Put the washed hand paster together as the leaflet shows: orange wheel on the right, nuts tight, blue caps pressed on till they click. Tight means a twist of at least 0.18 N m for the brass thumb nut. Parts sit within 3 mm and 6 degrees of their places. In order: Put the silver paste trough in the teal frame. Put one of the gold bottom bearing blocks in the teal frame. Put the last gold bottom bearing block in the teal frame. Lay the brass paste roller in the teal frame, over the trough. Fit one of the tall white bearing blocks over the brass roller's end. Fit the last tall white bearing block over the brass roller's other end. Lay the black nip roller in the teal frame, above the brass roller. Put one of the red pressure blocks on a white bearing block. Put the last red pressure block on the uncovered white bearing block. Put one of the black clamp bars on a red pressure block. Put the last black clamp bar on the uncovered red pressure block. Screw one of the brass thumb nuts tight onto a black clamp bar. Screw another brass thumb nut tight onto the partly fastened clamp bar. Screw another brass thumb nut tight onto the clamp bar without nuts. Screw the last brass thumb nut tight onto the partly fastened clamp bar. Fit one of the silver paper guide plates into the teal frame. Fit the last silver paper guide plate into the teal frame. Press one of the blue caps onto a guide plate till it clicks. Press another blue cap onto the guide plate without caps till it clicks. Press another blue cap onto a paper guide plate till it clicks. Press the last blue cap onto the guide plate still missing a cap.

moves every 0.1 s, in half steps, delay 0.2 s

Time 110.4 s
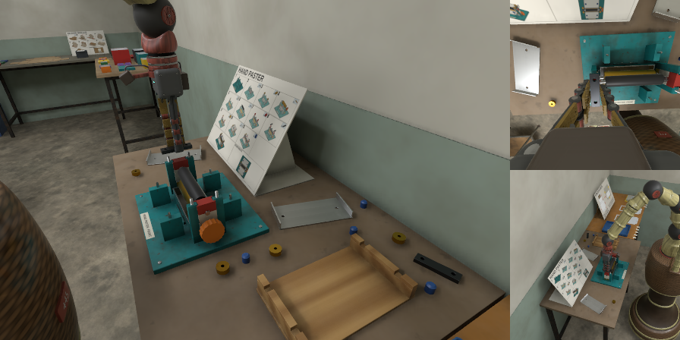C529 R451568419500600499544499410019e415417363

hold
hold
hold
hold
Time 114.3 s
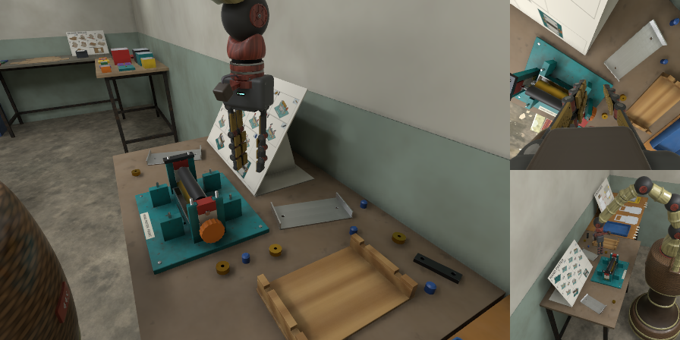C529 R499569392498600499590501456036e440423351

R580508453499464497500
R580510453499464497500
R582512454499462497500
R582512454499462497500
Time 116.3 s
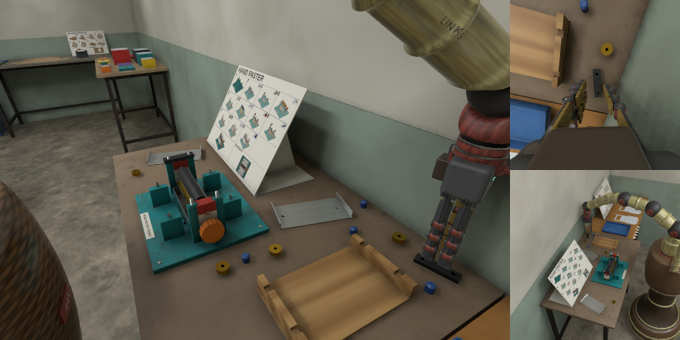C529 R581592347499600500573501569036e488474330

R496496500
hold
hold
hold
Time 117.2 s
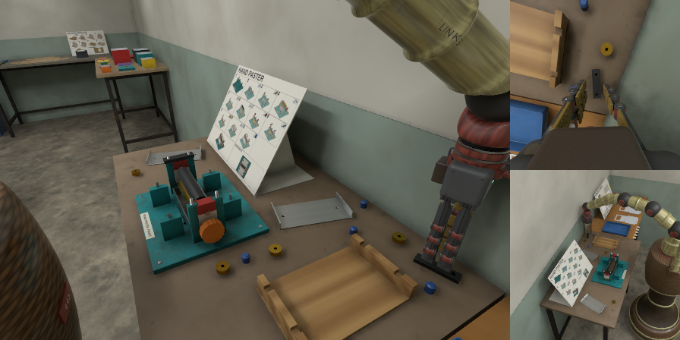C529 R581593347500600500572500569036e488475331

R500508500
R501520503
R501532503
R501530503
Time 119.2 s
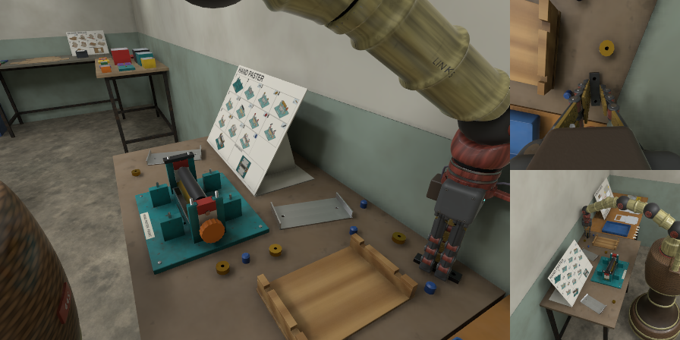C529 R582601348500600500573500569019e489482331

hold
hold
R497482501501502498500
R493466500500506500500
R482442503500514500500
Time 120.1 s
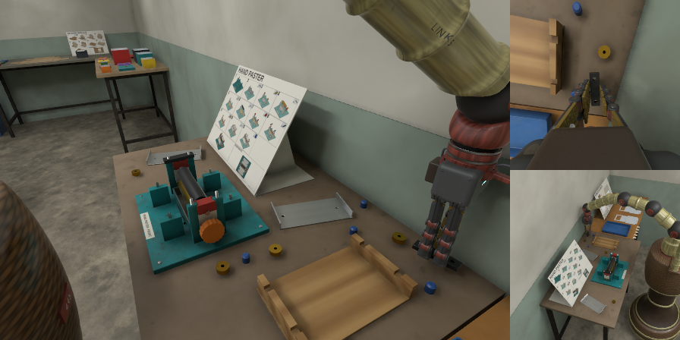C529 R579591348501600500580499560019e486470331

R384442525501556503500
R378454526500560504500
R376460527500562504500
R374466526501562503500
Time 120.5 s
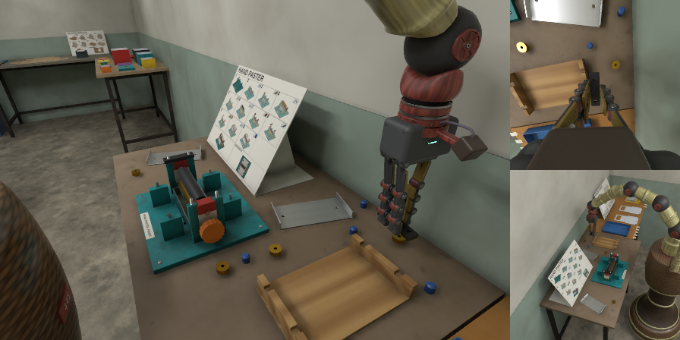C529 R558577353501600501596498526019e472445333

R371470526501564503500
R371474526501564503500
R371478526501564503500
R372482525501562503500
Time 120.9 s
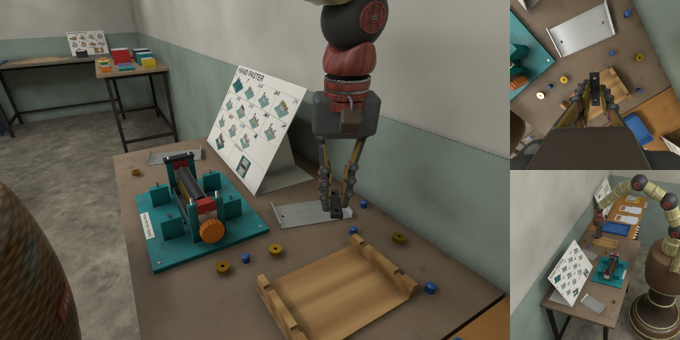C529 R531569359501600500598499480019e455428335

R372486525500560504500
R378490523501556506500
R385494523502550504500
R397498519501542503500
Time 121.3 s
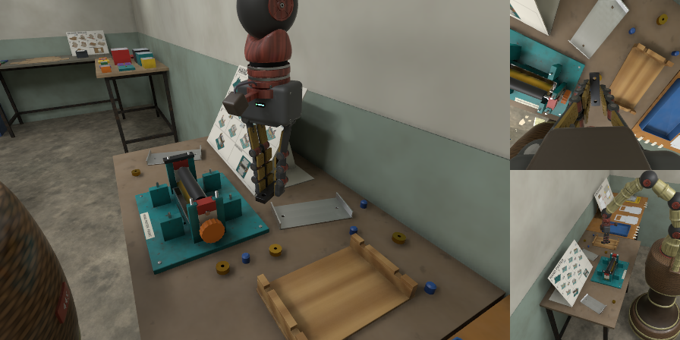C529 R504566365501600499578499438019e439417337

R411500515501536503500
R430504511501528503500
R445508509501520503500
R466508505502512501500
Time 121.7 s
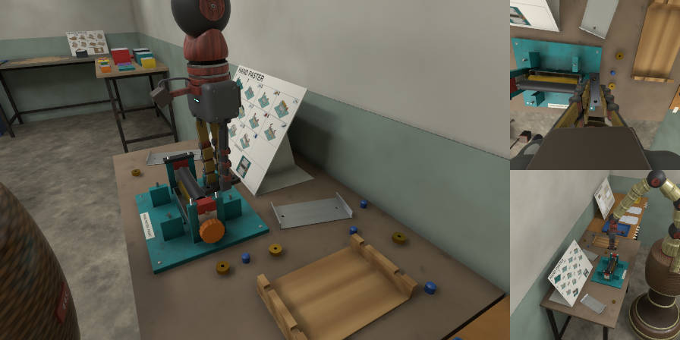C529 R482565370500600499554499416019e426412338

R482506503502508501500
R491504499
hold
hold
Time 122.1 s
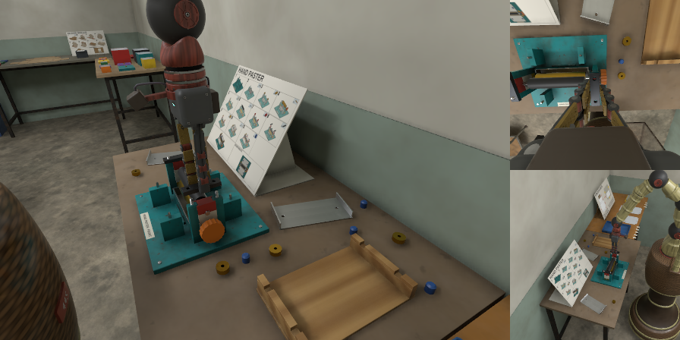C529 R474568372500600500544500410019e424411339

hold
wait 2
R500496496
hold
hold
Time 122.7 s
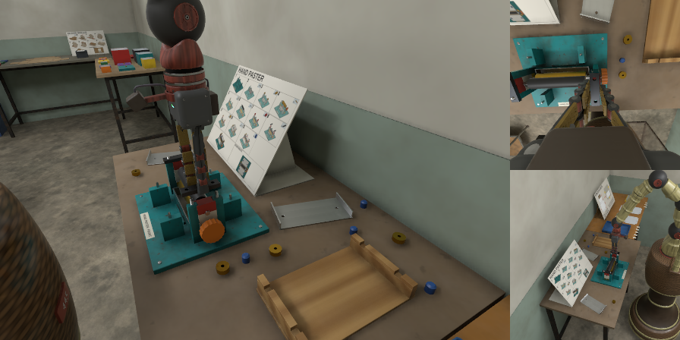C529 R473568372499600500544500410019e424412339

hold
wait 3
R502500497498500499500
R504504498
R504508498
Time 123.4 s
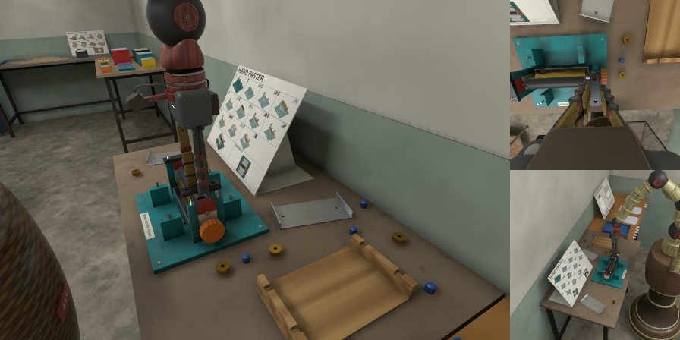C529 R474568371499600500544500410019e424412339

R501508498
R499508497
R499508497
R499510497
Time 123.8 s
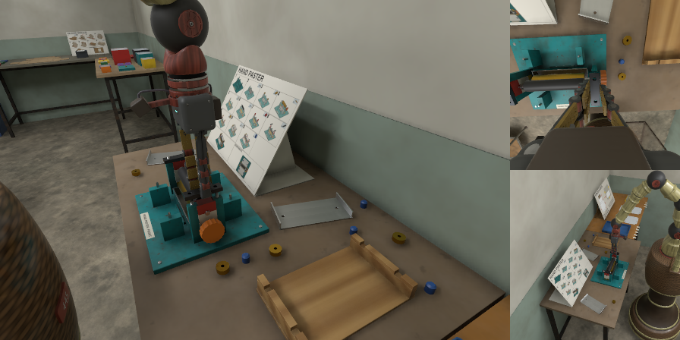C529 R474571372499600499544499410019e426413340

R499512497
R499510497
R499506497
hold
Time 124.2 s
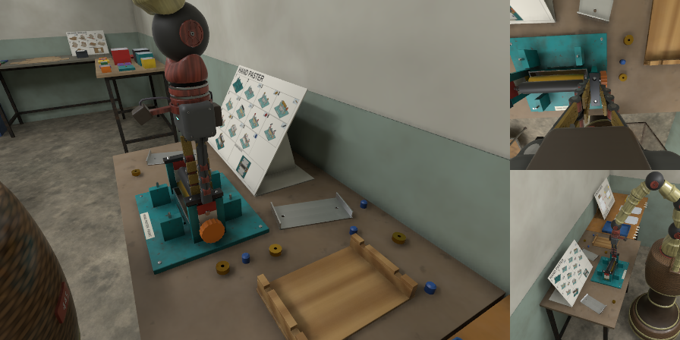C529 R474574371500600499544499410019e427415341

R497498498500498500510
R497496498500498500509
R499496497500500500500e509500508
hold
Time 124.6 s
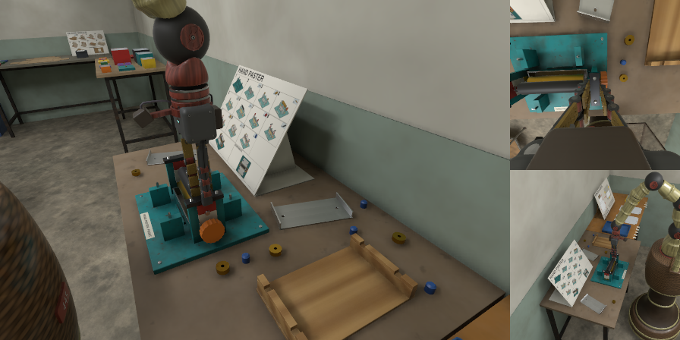C529 R474575371500600499545499411019e428415342

R499498497
hold
hold
hold
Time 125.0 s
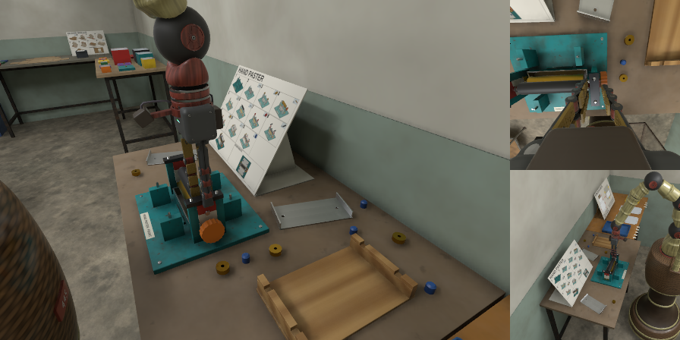C529 R474575371499600499544499410028e429415342

R498486499
R500472496500498500512
R505460477500488500500
R510460452500476500500
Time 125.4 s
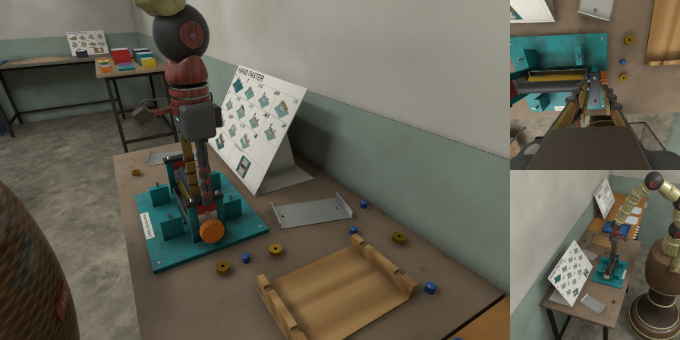C529 R474573371500600499545499410028e428415342

R519480423500458500500
R525510405500444500500
R528540416500442500500
R526562439500444500500
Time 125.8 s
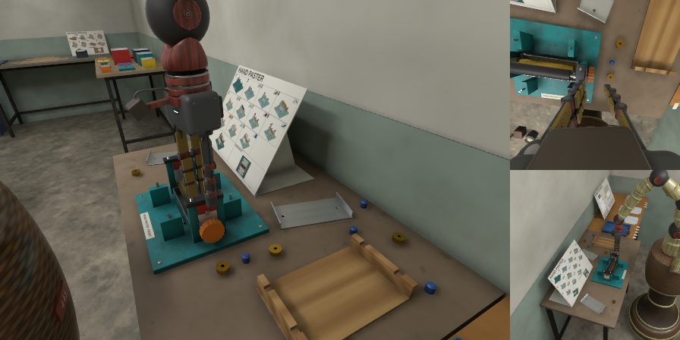C529 R478568359500600500565500424040e425410335

R519570469498452499500
R512568491499460497500
R504556500499470497500
R499544502499478497500
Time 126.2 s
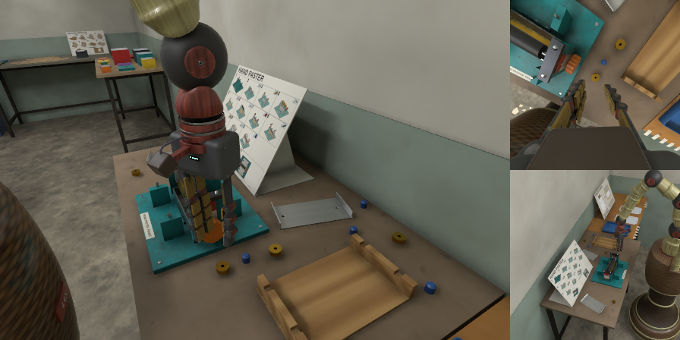C529 R483581349499600500589501454040e436417331

R499528502499486497500
R500516500500492500500
hold
R499500497
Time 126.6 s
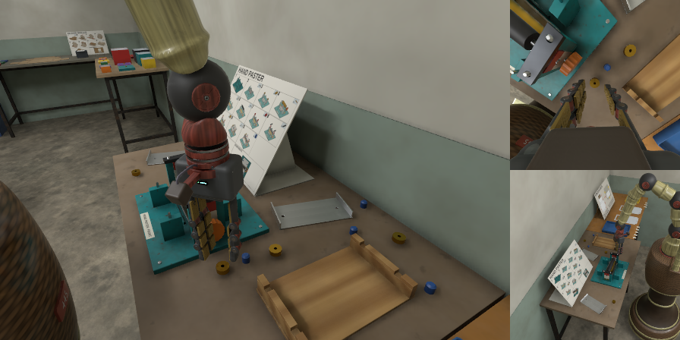C529 R483590349500600500594500467040e443424334

hold
hold
R498498499
hold
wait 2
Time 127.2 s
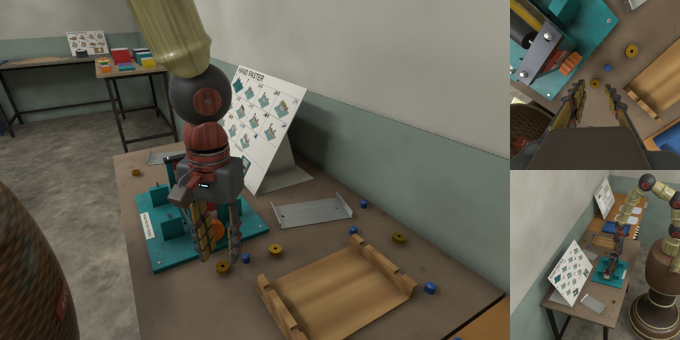C529 R483591349500600500595500468040e444425335

R498508499
R498522499
R498532499500498500500
R500532500
R498522499
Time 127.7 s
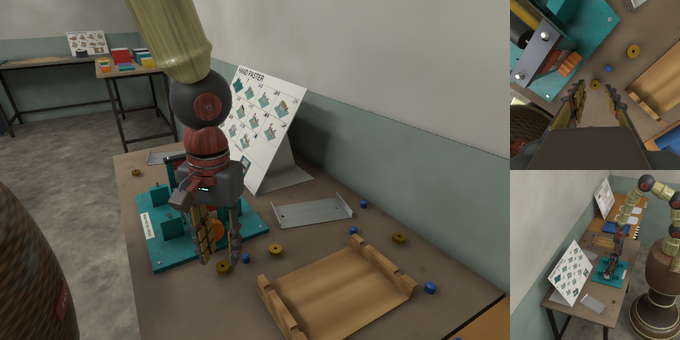C529 R483594349500600500595500468040e446427335

R497514498501500498500
hold
hold
hold
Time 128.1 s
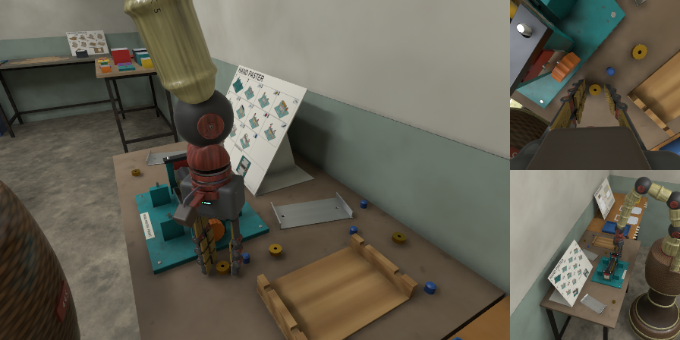C529 R483600350500600500595500469040e449431337

R499498497500500500474
hold
hold
hold
hold
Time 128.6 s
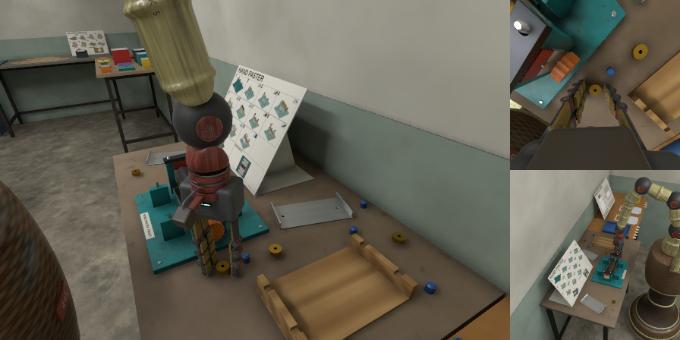C529 R483600350500600500595500469040e449431337

hold
hold
hold
hold
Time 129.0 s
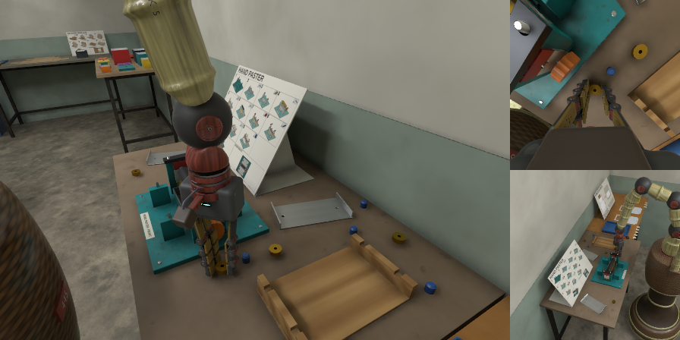C529 R483600349500600500595500469024e449431337

hold
hold
hold
R498486499500496500500
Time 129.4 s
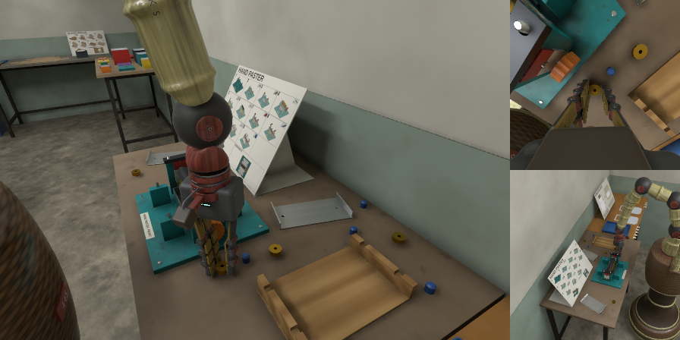C529 R483600349500600500595500469023e449431337

R498472499500490500500
R500454500500466500500
R497442501500440500500
R497432505500422500500
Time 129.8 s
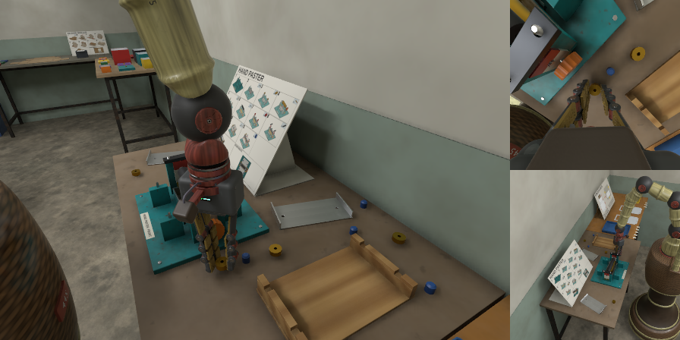C529 R483596350500600500597500475023e447429336

R497430512499410502500
R496434518499406502500
R497438524499406502500
R496442530499404502500
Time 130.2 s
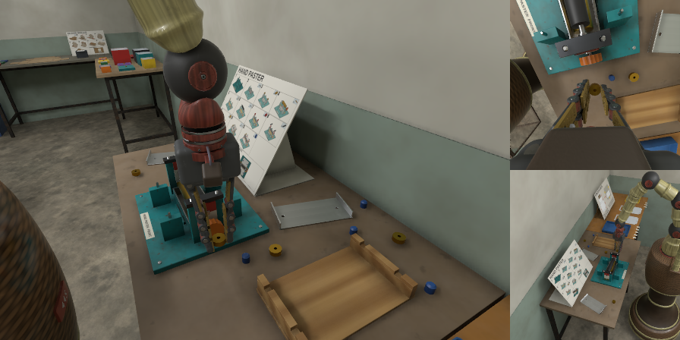C529 R483582352500600500594500535023e439420334

R495444535500404500500
R493452542500404500500
R492458547501408503500
R492468551501416503500
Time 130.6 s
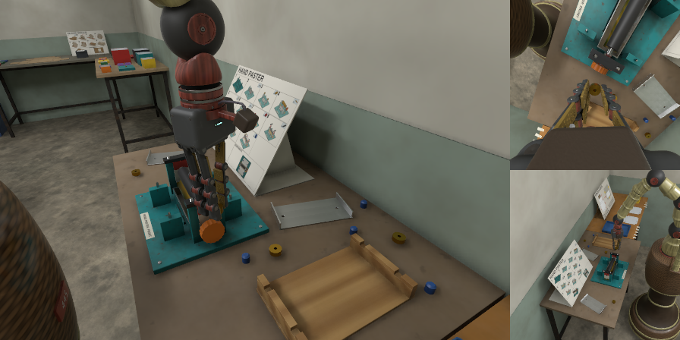C529 R482570359500600499547500588023e430413334

R493480550502426501500
R494494541502442501500
R494504529502458501500
R497508517502472501500
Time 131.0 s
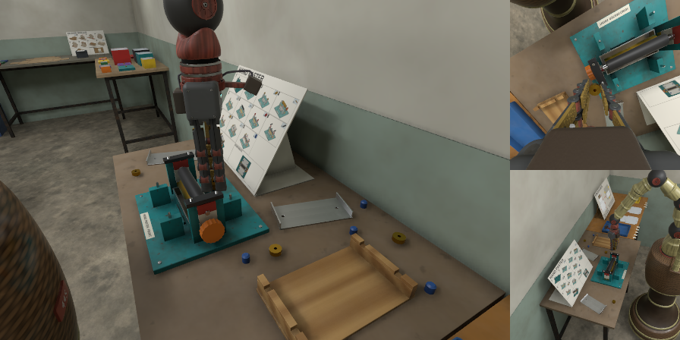C529 R480565371500600499489501599023e426411338

R497508505500484500500
R497504498501492498500
hold
hold
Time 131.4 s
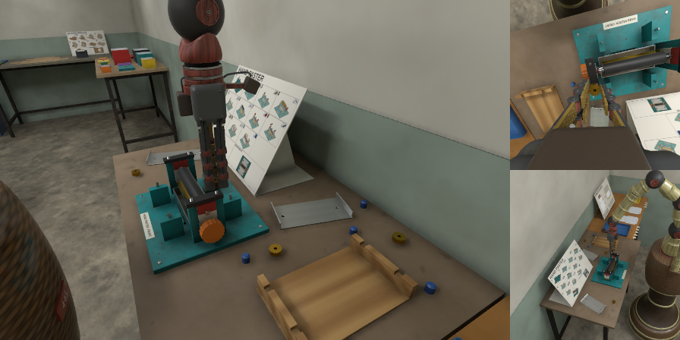C529 R480567374499600499471501596023e428412341

hold
hold
hold
hold
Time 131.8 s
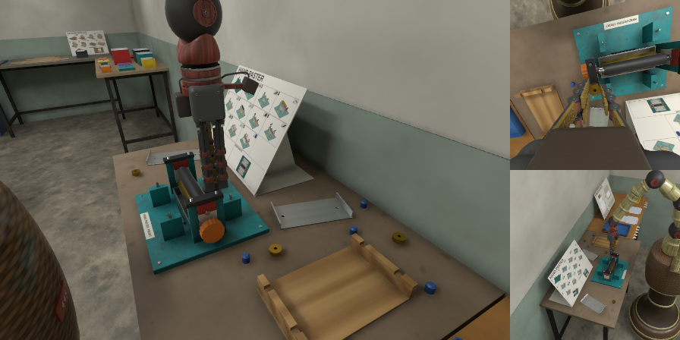C529 R480567374500600500470500595023e427412341

R501502498
R503508499
R500510500
R498506499
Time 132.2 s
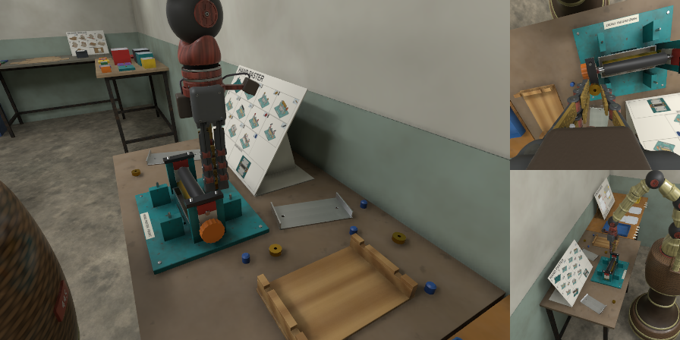C529 R480568374500600500470500595023e428413341

R499504497
R499504497502508501500
R498500499500546500500
R500500500500586500500
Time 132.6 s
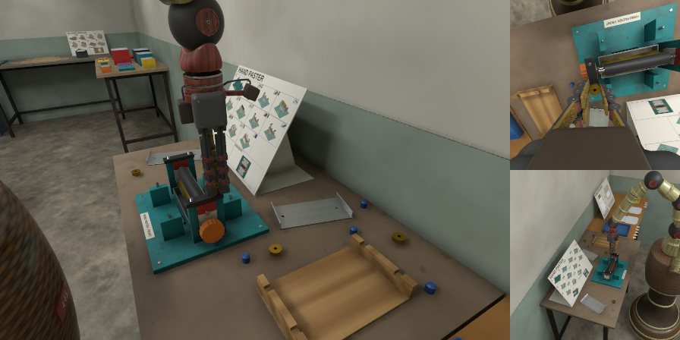C529 R480570374500600500471500596023e429414342

R500500500500606500500
R500500500500610500500
R500500500502610501500
R500500500500612500500
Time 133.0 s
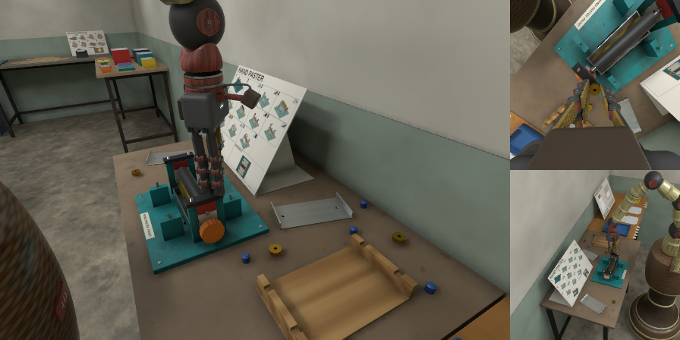C529 R480570374499600499532501595022e430414342

R500500500500612500500
R500500500501610498500
R500500500501610498500
R503500499502612501500
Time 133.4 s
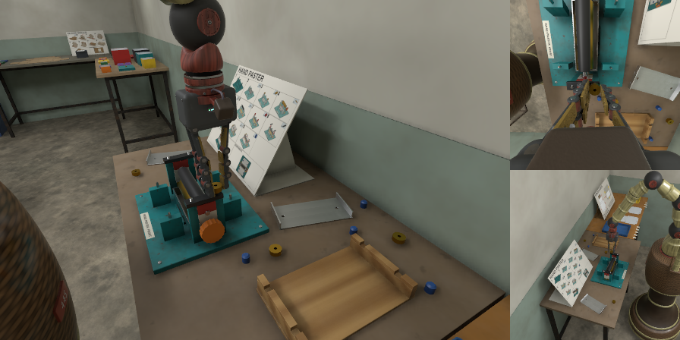C529 R480570374499600499591501540022e430414342

R503500499503612499500
R503500499501610498500
R503500499501610498500
R503500499501612498500
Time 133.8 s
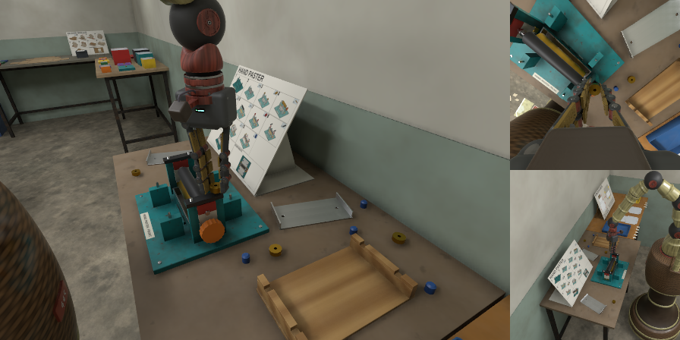C529 R480570374499600500592501461022e430414342

R503500499501612498500
R503500499501612498500
R501500498500610500500
R501500498500610500500
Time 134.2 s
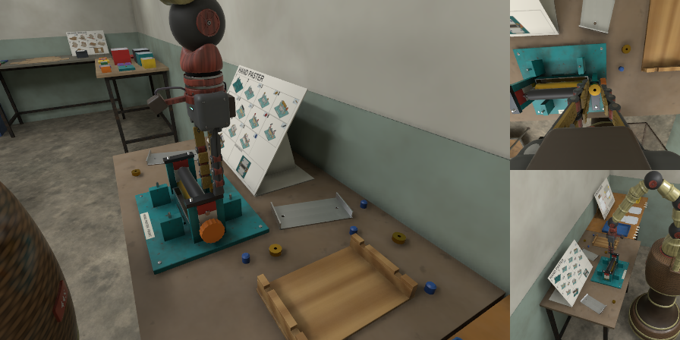C529 R480570374499600500533500406022e430414342

R501500498498612499500
R502500497499612497500
R502498497501610498500
R502498497500610500500
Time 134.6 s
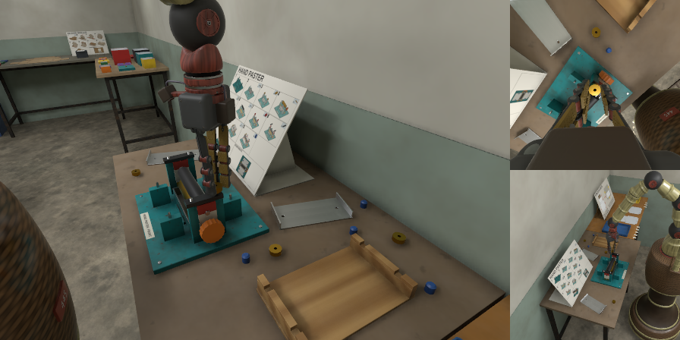C529 R480570374499600500453499412022e430414342

R501498498500610500500
R499498497500612500500
R499498497500612500500
R499498497500610500500
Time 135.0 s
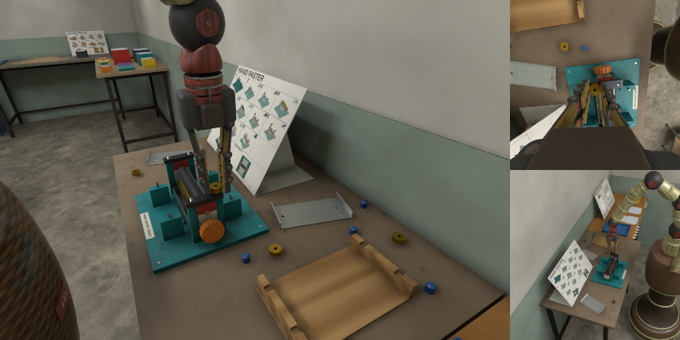C529 R480570374499600500404499473022e430414342

R499498497500610500500
R499498497500602500510
R499498497500564500509
R499498497500524500500
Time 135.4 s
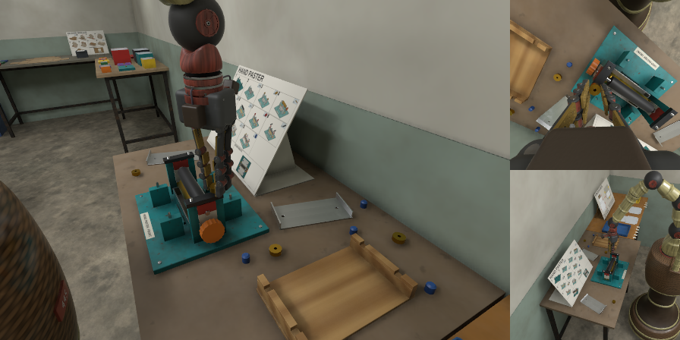C529 R480570374499600500415499553022e430414342

hold
hold
hold
hold
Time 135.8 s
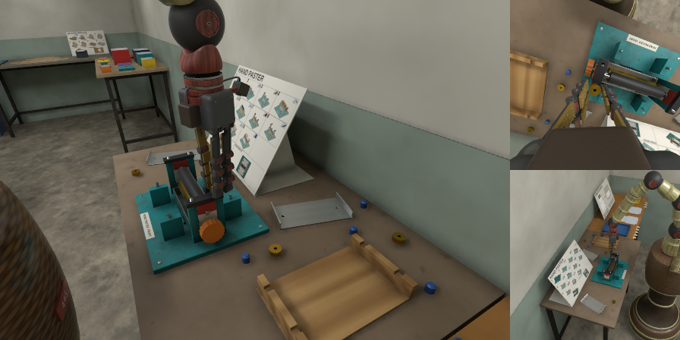C529 R480570374499600500427499568031e430414342

hold
R498498499500454500500
R499498497500408500500
R499496497500392500500
R498496496500390500500
